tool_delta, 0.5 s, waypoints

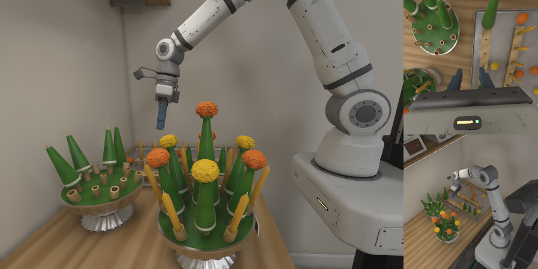R -130 142 637, -15 98 -14, -13 13 98, 40. Base. Camera 1156, 0 26 96, 100 0 0

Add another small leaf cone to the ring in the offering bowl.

R409529513488500488500 B500500500
